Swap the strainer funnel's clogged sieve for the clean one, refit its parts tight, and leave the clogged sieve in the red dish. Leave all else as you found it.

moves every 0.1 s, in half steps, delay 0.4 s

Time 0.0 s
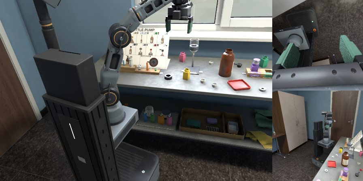C532 R546574494500600500588500453094e476569478

hold
B495500495
B483500482
B466501465
R498498494 B453502452
B447503446
R499500498 B448503447
B455502455
B468501471
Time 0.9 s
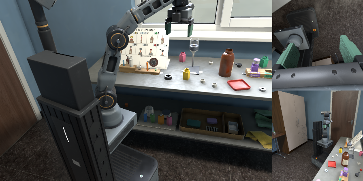C532 R544574479500600500585500447094e473569471

B485500487
R501500504 B497500494
B501500492
B501500484
B500500476
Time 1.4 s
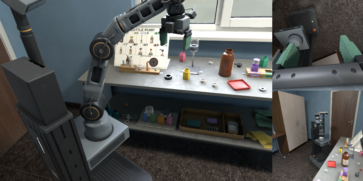C532 R533574444500600501575500434094e462569445

B500500468
B500500462
B500500456
R502500499 B500500450
B500500444
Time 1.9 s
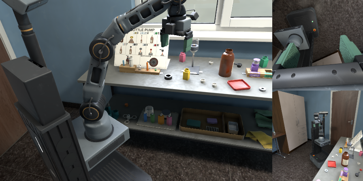C532 R534574439500600500572500431094e462569443

B500500440
B500500435
B500500430
R499500498 B500500425
B500500423
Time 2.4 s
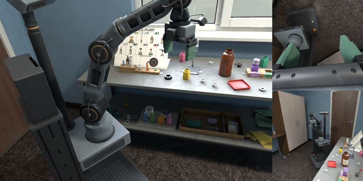C532 R533574420500600500559500419094e463569437

B500500419
B500500415
B500500413
B500500411
B500500411
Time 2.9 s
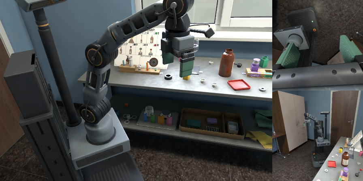C532 R526574392500600500535500406094e463569428

B500500412
B500500412
B500500413
B500500414
B500500416
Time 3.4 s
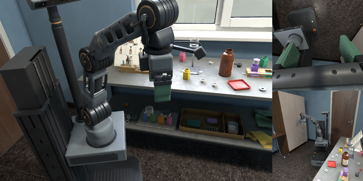C532 R508574364500600500504500400094e459569417

B500500418
B500500422
B500500425
B500500429
B500500435
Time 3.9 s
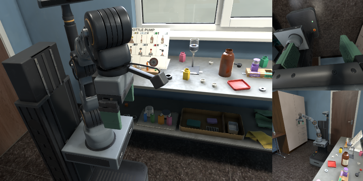C532 R482574342500600500474500404094e453569408

B500500441
B500500447
B500500451
R502500501 B500500457
B500500464
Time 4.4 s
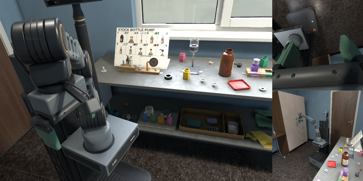C532 R457574331500600500450500414094e445569402

B500500471
B500500478
B500500484
R502500499 B500500492
B500500499
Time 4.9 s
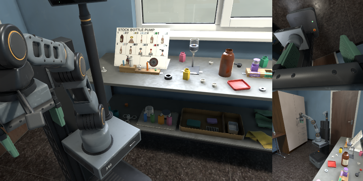C532 R441574327500600500437500423094e439569399

B502500506
B504500512
B506500519
B507500524
B509501530
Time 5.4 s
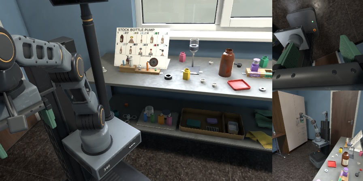C532 R437574327500600500434500425094e438569399

B511501535
B513501540
B514501544
B516501549
R502500501 B518501554
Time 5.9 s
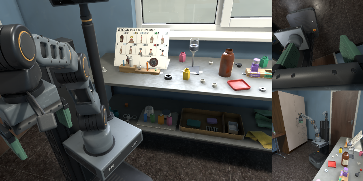C532 R448574326500600500440500420094e442569397

B519501558
B520501562
B522502568
B523502572
B524502575
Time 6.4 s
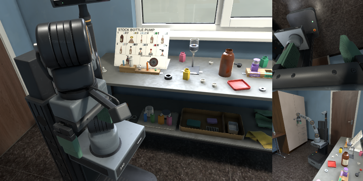C532 R474574326500600500455500411094e455569396

B525502576
B526502579
B527502581
B528503585
B528503587
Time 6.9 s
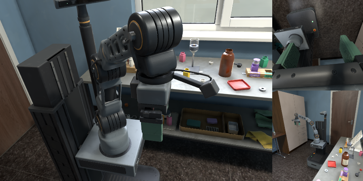C532 R509574335500600500479500402094e472569398

B528503587
B528503585
B528503586
B528503587
B528503587
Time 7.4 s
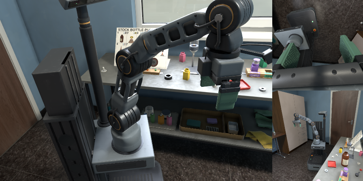C532 R548574358500600500511500401094e493569405

B528503587
B528503584
B528503584
B526503581
B525503578
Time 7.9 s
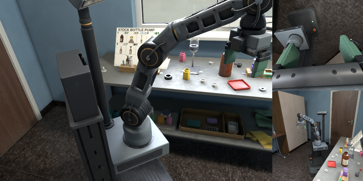C532 R578574392500600500542500409094e511569420

B525503577
B524503574
B523503569
B521502565
B520502561
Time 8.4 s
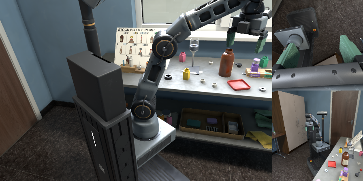C532 R596574432500600500567500426094e523569439

B519502557
B517502553
B516502547
R499500498 B514502542
B513502539
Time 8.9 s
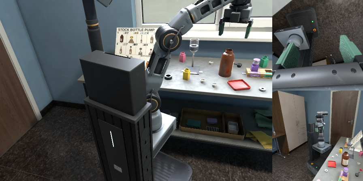C532 R600574468500600500584500445094e529569457

B510502532
B509502527
B507502523
B505501517
R501500498 B503501512
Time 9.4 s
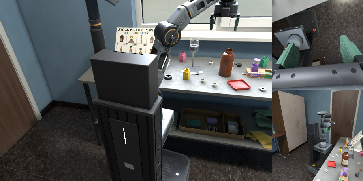C532 R598574492500600500592500460094e530569470

R501500498 B502501508
hold
hold
R501500502 B500500500
R497502511500506500500
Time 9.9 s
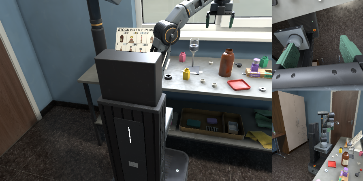C532 R597574501500600500594500466094e530569475

R495506526500512500500
R492512546500522500500
R488516565500530500500
R485522576500536500500
R484524579500538500500
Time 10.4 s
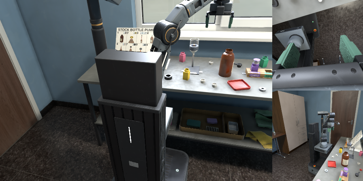C532 R596574503500600500593500463094e530569476

R486526578500540500500
R486528578500540500500
R485530576502538499500
R485532576502538499500
R485534576502538499500
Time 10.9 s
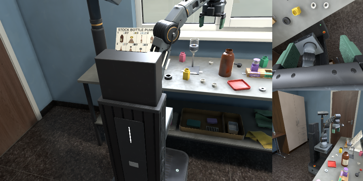C532 R593579521500600500579500438094e530570481

R485536574501538502500
R486538572501538502500
R488540570502538499500
R488544570502540499500
R486548566500538500500
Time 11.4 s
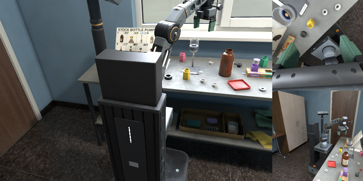C532 R590587541500600500553500415094e532572489

R488552563500538500500
R489550553502534499500
R493542537502526499500
R495530520500518500500
R498514507
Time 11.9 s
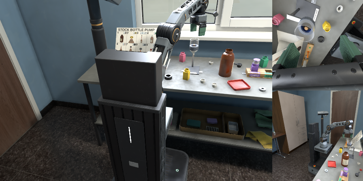C532 R587599559500600499520499402094e535577498

hold
R500500500
hold
R500502500
R502508501
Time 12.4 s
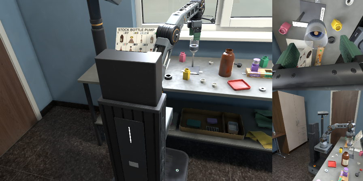C532 R586607566500600500502500400094e535579502

R505518505502500499482
R505536505
R502550501500500500500
R500558500
R500558500
R500546500
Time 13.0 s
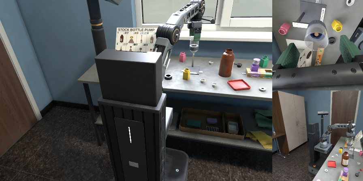C532 R586609567500600500503500400094e535579502

R500528500
R500512500
hold
hold
R500500500500500500460
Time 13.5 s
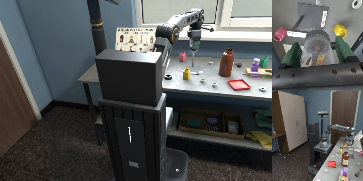C532 R587623567500600500502500400076e534578501

R500500500500500500460
R500500500500500500460
hold
R500500500500500500460
R500500500500500500460
R499500498500500500490
R499500498500500500490
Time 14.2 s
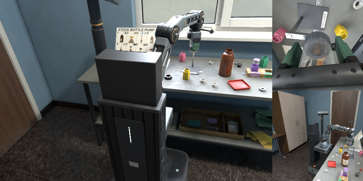C532 R587624567500600500502500400070e534578501

R499500498500500500490
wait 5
R500500500500476500500
R500500500500448500500
R500498500500416500500
R500498500500396500500
R500498500498388501500
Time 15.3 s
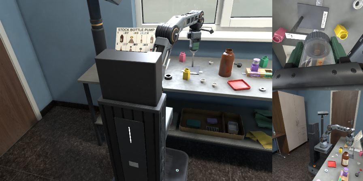C532 R587624567500600500502500400057e534578501

R500498500498384501500
R500498500500384500500
R500498500500386500500
R500498500499384498500
R500498500499384498500
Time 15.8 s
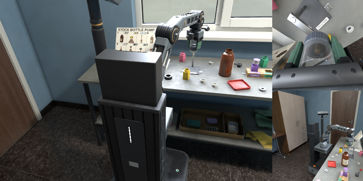C532 R587624567500600500569500427057e534578501

R498496501499386498500
R498496501499384498500
R498496501499386498500
R498496501500384500500
R498496501500384500500
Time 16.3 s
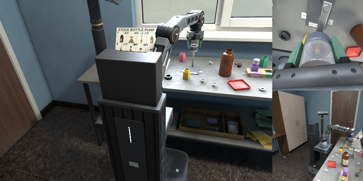C532 R587624567500600500597500523057e534578501

R498496499500384500500
R498496499500384500500
R498496499500388500500
R498496499500406500500
R498496499500432500500
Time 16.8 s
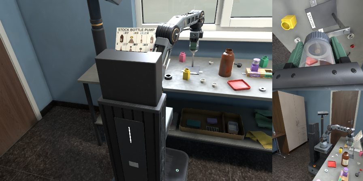C532 R587624567500600500529500596057e534578501

R498496499500462500500
hold
hold
hold
R498496499500502500513
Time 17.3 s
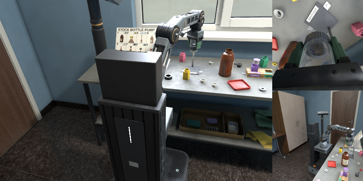C532 R587624567500600500444500583057e534578501

hold
hold
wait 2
R500500500
R499500498500524500500
R500500500500566500500
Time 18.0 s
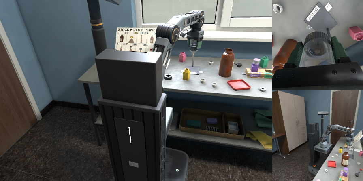C532 R587624567500600500439500579063e534578501

R500500500500600500500
R500500500500612500500
R500500500500614500500
R500500500500616500500
R500502500500616500500
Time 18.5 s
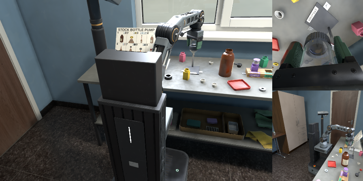C532 R587623567500600500457500591070e534578501

R500500500500616500500
R500500500500614500500
R500500500500616500500
R500502500500616500500
R500500500500616500500
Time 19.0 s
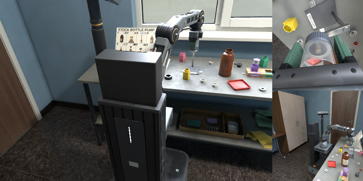C532 R587624567500600500556500583070e534578501

R500500500502614499500
R500500500502616499500
R500500500500616500500
R500500500500616500500
R500500500500614500500
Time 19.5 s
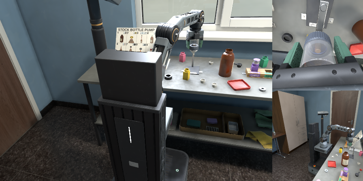C532 R587624567500600500600500494070e534578501

R500500500502616499500
R500502500502616499500
R500500500500616500500
R500500500501614502500
R500500500500612500500
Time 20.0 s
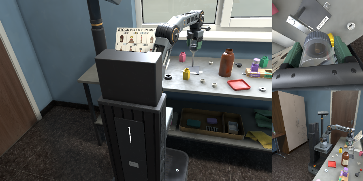C532 R587624567500600500545500411070e534578501

R500500500502588499500
R500500500502544499500
R500500500500512500500
R500500500
R500500500500500500460
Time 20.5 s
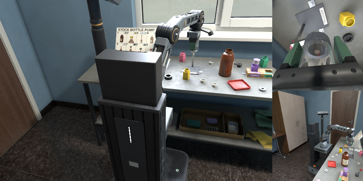C532 R587624567500600500446500416070e534578501

R500500500500498500460
R500500500500498500460
R500500500500500500460
R499500498500500500460
R499500498500500500490
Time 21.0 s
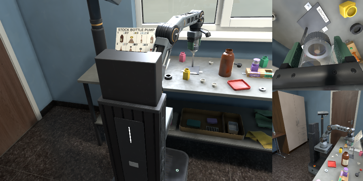C532 R587624567500600500431500428070e534578501

R499500498500476500490
R499500498500434500490
R499500498498400501500
R499498498498388501500
R499498498498384501500
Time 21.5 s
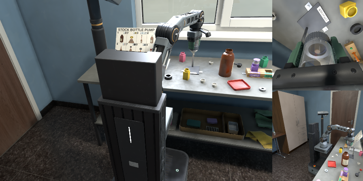C532 R587624567500600500431500428057e534578501

R499498498498384501500
R499498498498384501500
R499498498498384499500
R500498500498386499500
R500498500498386499500
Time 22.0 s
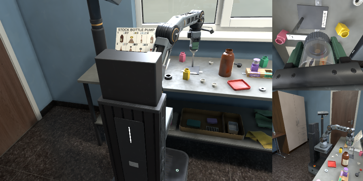C532 R587624567500600501505501400057e534578501

R500498500498384499500
R500498500499384498500
R500496500499384498500
R500496500499384498500
R498496501499386498500
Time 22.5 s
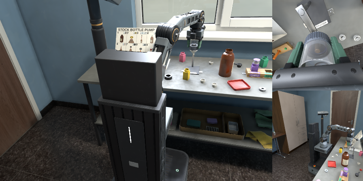C532 R587624567499600501589501455057e534578501

R498496501499384498500
R498496499499384498500
R498496499499386498500
R498496499499386498500
R498496499500384500500
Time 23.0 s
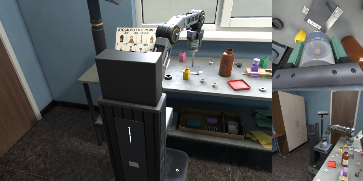C532 R587624567499600500584501554057e534578501

R498496499500384500500
R498496499500388500500
R498496499500412500500
R498496499500454500500
hold
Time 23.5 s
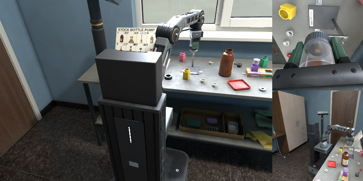C532 R587623567500600499496501600057e534578501

hold
R498496499500500500513
hold
hold
hold
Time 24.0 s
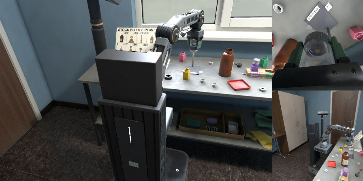C532 R587623567500600500439500579057e534578501

hold
hold
R500500500500508500500
R500500500500546500500
R500500500500586500500
R500502500500608500500
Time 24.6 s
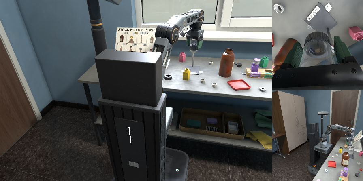C532 R587623567500600500439500579070e534578501

R500500500500614500500
R500500500502616499500
R500500500502614499500
R500500500500616500500
R500500500500616500500
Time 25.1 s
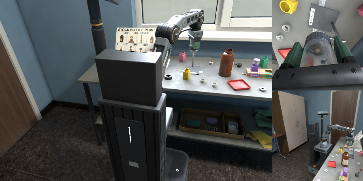C532 R587623567500600500496500600070e534578501

R500502500500614500500
R500500500502616499500
R500500500502616499500
R500500500500614500500
R500500500501614502500
